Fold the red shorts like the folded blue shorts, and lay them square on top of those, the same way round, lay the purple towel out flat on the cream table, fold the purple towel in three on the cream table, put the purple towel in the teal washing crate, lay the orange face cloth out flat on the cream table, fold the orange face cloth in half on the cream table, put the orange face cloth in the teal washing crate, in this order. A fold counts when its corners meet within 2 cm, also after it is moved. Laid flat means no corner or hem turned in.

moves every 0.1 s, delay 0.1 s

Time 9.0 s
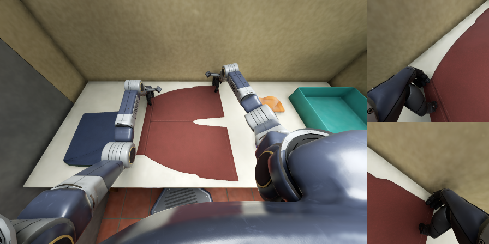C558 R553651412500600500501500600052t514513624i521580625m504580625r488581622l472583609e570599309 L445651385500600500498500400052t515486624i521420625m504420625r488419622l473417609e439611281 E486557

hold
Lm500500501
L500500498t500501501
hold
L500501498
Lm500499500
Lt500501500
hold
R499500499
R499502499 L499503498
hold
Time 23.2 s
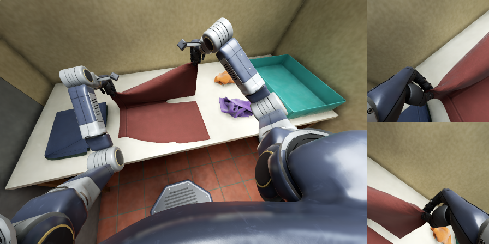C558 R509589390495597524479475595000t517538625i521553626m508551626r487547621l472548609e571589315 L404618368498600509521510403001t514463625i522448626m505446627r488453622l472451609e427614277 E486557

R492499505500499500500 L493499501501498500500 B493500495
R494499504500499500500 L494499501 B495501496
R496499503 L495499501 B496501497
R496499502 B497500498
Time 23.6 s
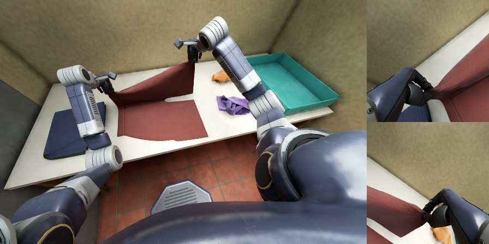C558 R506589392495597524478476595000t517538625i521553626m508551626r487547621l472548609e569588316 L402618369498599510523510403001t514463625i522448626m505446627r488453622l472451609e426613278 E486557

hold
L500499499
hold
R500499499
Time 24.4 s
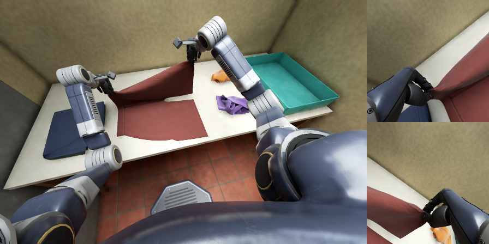C558 R506589392495597524478475594000t517538625i521553626m508551626r487547621l472548609e569588316 L402618369498599510523510403001t514463625i522448626m505446627r488453622l472451609e426613278 E486557

hold
hold
hold
hold
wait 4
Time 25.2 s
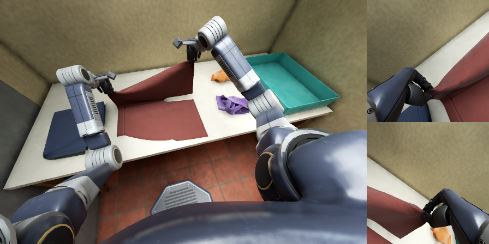C558 R506589392495597524478475594000t517538625i521553626m508551626r487547621l472548609e569588316 L402618369498599510523510403001t514463625i522448626m505446627r488453622l472451609e426613278 E486557

hold
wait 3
E502500
E517494
E539485
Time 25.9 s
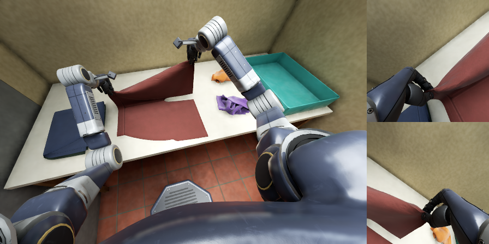C558 R509589392495597524480475595000t517538625i521553626m508551626r487547621l472548609e570588315 L404618371498599510521510403001t514463625i522448626m505446627r488453622l472451609e427613279 E487557

E556478
E553479
hold
hold
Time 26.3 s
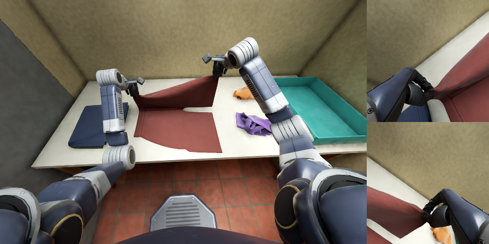C553 R543591384500597525501475597000t517538625i521553626m508551626r487547621l472548609e587590296 L436620386501599510500510401001t514463625i522448626m505446627r488453622l472451609e439615291 E499552

hold
hold
hold
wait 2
R500499495 L500499497
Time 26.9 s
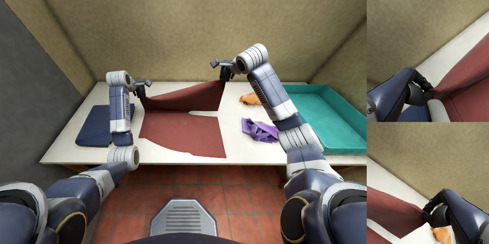C553 R546591383501597525502475597000t517538625i521553626m508551626r487547621l472548609e588590294 L439620387501599510498510401001t514463625i522448626m505446627r488453622l472451609e440615292 E500552

R500500491 L500499495
R500500488 L500500493501500500500
R499501484 L499501491
R499502480 L499501490501500500500
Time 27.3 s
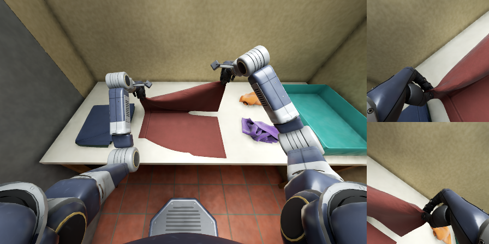C553 R546591378501597525502475597000t517538625i521553626m508551626r487547621l472548609e589592292 L439620384501599511498511401001t514463625i522448626m505446627r488453622l472451609e440617290 E500552

R500503477 L499501488501500500500
R500505473 L500502486501500500500
R500507471e507512486 L500503485502500500500
R500509470e507512484 L499504485
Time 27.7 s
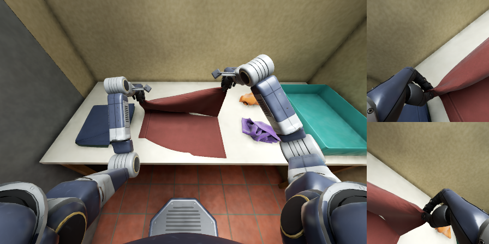C553 R546594366501597525502475597000t517538625i521553626m508551626r487547621l472548609e592597286 L439622378501599514498514401001t514463625i522448626m505446627r488453622l472451609e441621285 E500552

R500511470e505514483 L499505485501500500500
R499512471 L499506485502500500500
R499513472 L500507485
R500515473 L500507486501500500500
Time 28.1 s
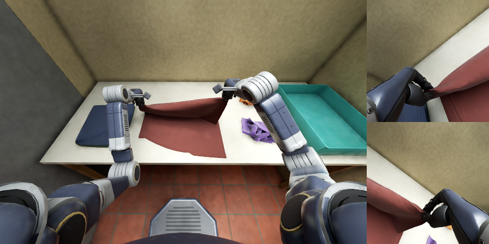C553 R545601353501597525502475597000t517538625i521553626m508551626r487547621l472548609e593605278 L439625372501599516498516401001t514463625i522448626m505446627r488453622l472451609e441625278 E500552

R500517474 L500507487502500500500
R500518475 L500508487
R500519476e499518474 L499509487501500500500
R500521477e497518472 L499510487502500500500
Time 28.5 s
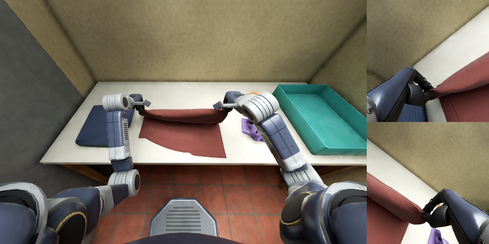C553 R545608344501597525502475597000t517538625i521553626m508551626r487547621l472548609e592614267 L439628368501598518498518402001t514463625i522448626m505446627r488453622l472451609e441629272 E500552

R500522478e493520469 L499510488
R499523479e490520466 L500510489501500500500
R500524481e487519464 L499511490502500500500
R500525482e484519462 L499511490
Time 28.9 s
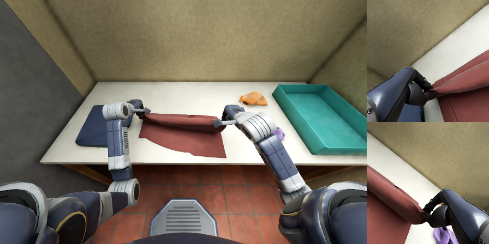C553 R545619335501597525502475597000t517538625i521553626m508551626r487547621l472548609e588623251 L439633363501598520498520402001t514463625i522448626m505446627r488453622l472451609e441632264 E500552

R500526483e482516461 L499511490502500500500
R500526485e485511461 L500512491
R500526487e495503466 L500513492501500500500
R500525490e510493475 L500512494502500500500
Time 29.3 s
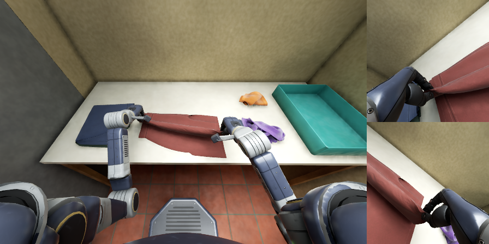C553 R545631329501597525502475597000t517538625i521553626m508551626r487547621l472548609e582627235 L439639360501597522498522403001t514463625i522448626m505446627r488453622l472451609e442634257 E500552

R500523491e521486484 L500510495
R500519492e524485491 L500508495
R500515495e521487497 L499507496501500500500
R500511497e516489499 L499505498
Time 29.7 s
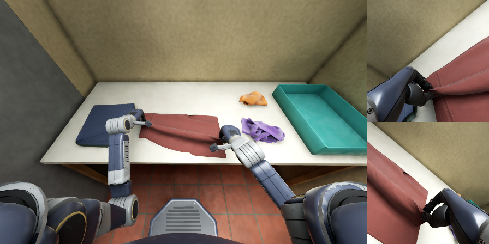C553 R545639326501597525502475597000t517538625i521553626m508551626r487547621l472548609e591621230 L438643358501597524498524403001t514463625i522448626m505446627r488453622l472451609e442635252 E500552

R500508497e511492500 L499504498
hold
hold
L500499499
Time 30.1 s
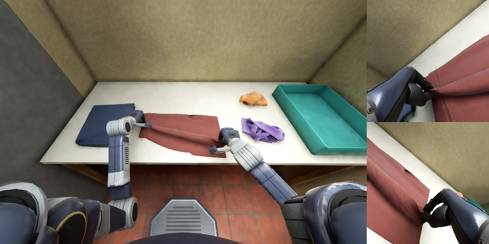C553 R545642326501597525502475597000t517538625i521553626m508551626r487547621l472548609e593619229 L438644358501597524498524403001t514463625i522448626m505446627r488453622l472451609e442635251 E500552

hold
R500500499
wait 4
R500496502 L500498502
R500492505 L500496504
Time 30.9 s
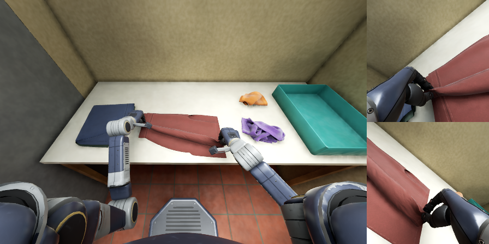C553 R545641327501597525502475597000t517538625i521553626m508551626r487547621l472548609e593620230 L438644358501597524498524403001t514463625i522448626m505446627r488453622l472451609e442635252 E500552

R499489509 L500495506
R499486512 L500493507
R499483516 L500491510
R500480519 L500490512
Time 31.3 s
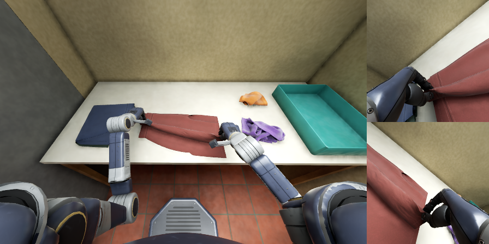C553 R545634333501597524502476597000t517538625i521553626m508551626r487547621l472548609e591622238 L439640363501597524498524403001t514463625i522448626m505446627r488453622l472451609e442634256 E500552

R500476522e502496535 L500488513500500500500
R501474524e507489540 L500487514499500500500
R500473525501500500500e508485541 L500487515
R500473525e508482539 L499487514
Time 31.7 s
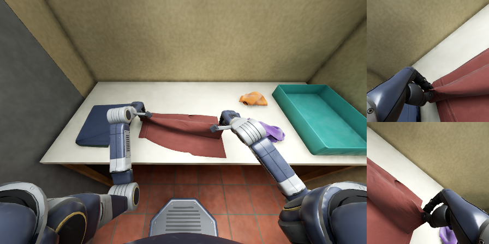C553 R545625343501597524502476597000t517538625i521553626m508551626r487547621l472548609e593618255 L439636368501597523498523403001t514463625i522448626m505446627r488453622l472451609e441632265 E500552

R500474525 L499487513
R500475524 L499488513500500500500
R500475523 L500488512
R500475524 L500488511
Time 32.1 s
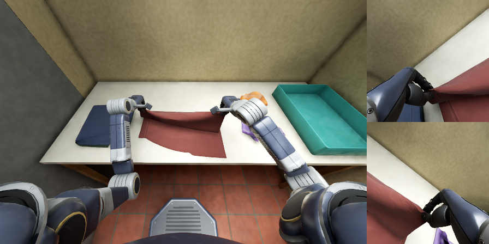C553 R546613354501597524502476597000t517538625i521553626m508551626r487547621l472548609e595609270 L439631374501597523498523403001t514463625i522448626m505446627r488453622l472451609e441629273 E500552

R500474523 L500488511499500500500
R500473522e501476526 L499487510
R500473522e500475524 L499487509
R500474522e498477522 L499487509
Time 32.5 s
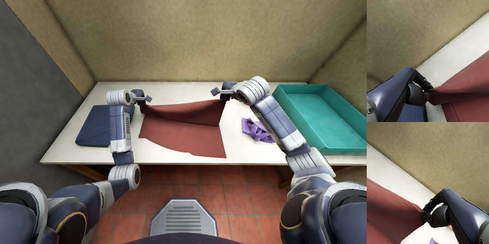C553 R546601366501597524502476597000t517538625i521553626m508551626r487547621l472548609e595599281 L439625380501598522498522402001t514463625i522448626m505446627r488453622l472451609e441625279 E500552

R500476522 L500488509500500500500
R500479522 L500490508
R500484522 L500491509499500501500
R501488521 L500494510
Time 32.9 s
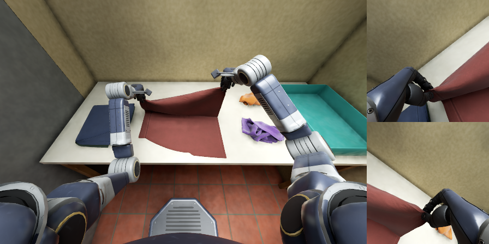C553 R546593375501597524502476597000t517538625i521553626m508551626r487547621l472548609e593591290 L439621384500598521498521402001t514463625i522448626m505446627r488453622l472451609e441621285 E500552

R501493520 L500497509500500500500
R500497518 L499498508
R500499514 L499499506
R500499511 L499499505
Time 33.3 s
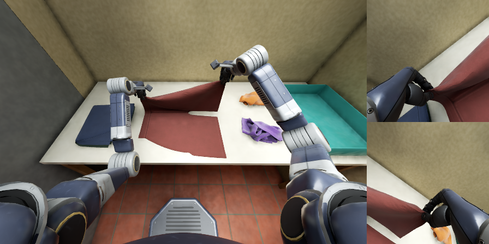C553 R546592384501597524502476597000t517538625i521553626m508551626r487547621l472548609e590587294 L439620388500598520498520402001t514463625i522448626m505446627r488453622l472451609e441619288 E500552

R500499509 L499499504
R500499506 L499499502500500500500
L500499501
hold
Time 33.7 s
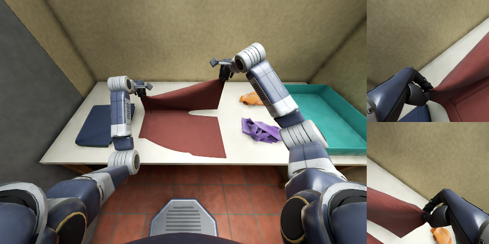C553 R546592387501597525502475597000t517538625i521553626m508551626r487547621l472548609e589587295 L439621390500598520498520402001t514463625i522448626m505446627r488453622l472451609e441618289 E500552

R500499499
L499499498
hold
hold
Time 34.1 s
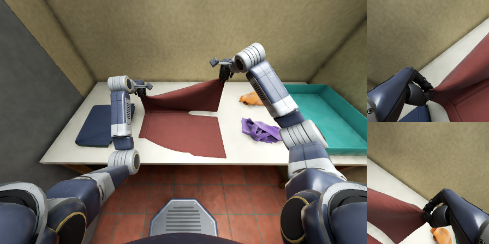C553 R546592387501597525502475597000t517538625i521553626m508551626r487547621l472548609e589587295 L439620390500598520498520402001t514463625i522448626m505446627r488453622l472451609e441618289 E500552

hold
hold
hold
hold
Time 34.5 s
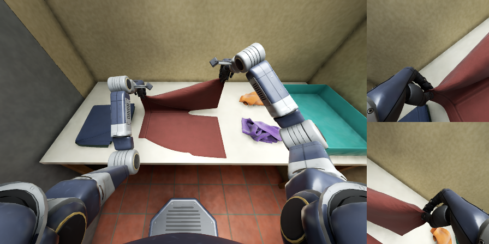C553 R546592387501597525502475597000t517538625i521553626m508551626r487547621l472548609e589587295 L439620389500598520498520402001t514463625i522448626m505446627r488453622l472451609e441618289 E500552

hold
R500501497e502499499 L500500498
R500503494e503500498 L500501496
R500504492 L500503494
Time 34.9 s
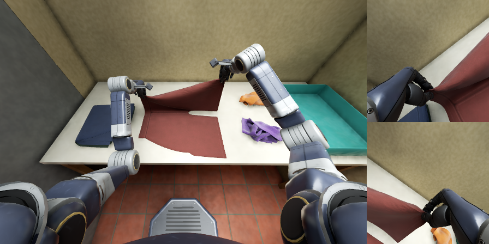C553 R546593386501597525502475597000t517538625i521553626m508551626r487547621l472548609e590587294 L439621389500598520498520402001t514463625i522448626m505446627r488453622l472451609e441618288 E500552

R499506491 L499504492501500500500
R500509489501500500500 L499505491
R500511487 L499506490501500500500
R500513485 L500507489501500500500
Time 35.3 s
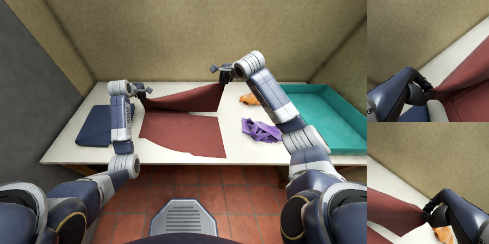C553 R546597381501597526502474597000t517538625i521553626m508551626r487547621l472548609e591591291 L439624385500598522498522402001t514463625i522448626m505446627r488453622l472451609e441621284 E500552

R500515483 L500508489501500500500
R499516482501500500500 L500508489501500500500
R499516483 L500509489501500500500
R499516483 L499508489502500500500
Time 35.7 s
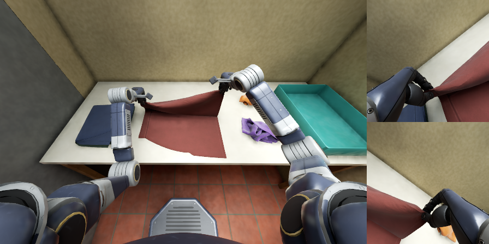C553 R546604375501596527502473596000t517538625i521553626m508551626r487547621l472548609e593599284 L439627381500597523498523403001t514463625i522448626m505446627r488453622l472451609e441625279 E500552

R500516483501500500500e504514484 L499508490
R500517483 L500509490501500500500
R500517483 L500508491
R499517483 L500508491501500500500
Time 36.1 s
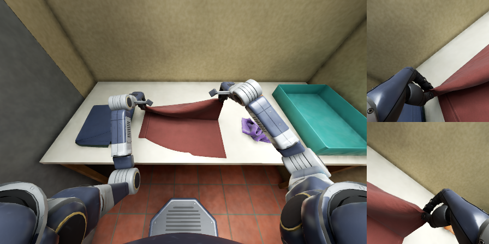C553 R546612368501596528502472596000t517538625i521553626m508551626r487547621l472548609e594606277 L439631377500597525498525403001t514463625i522448626m505446627r488453622l472451609e441628273 E500552

R499517483501500500500 L499508491502500500500
R500515484 L499507493
R500513486 L499506494
R500512489 L500505495501500500500
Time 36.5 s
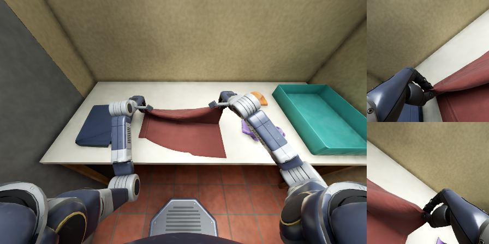C553 R546620361501596529503471596000t517538625i521553626m508551626r487547621l472548609e593612269 L439635374500596527498527404001t514463625i522448626m505446627r488453622l472451609e441630269 E500552

R500510491501500500500 L500504496
R499507493 L500503496
R499504495e501501495 L500502497
hold
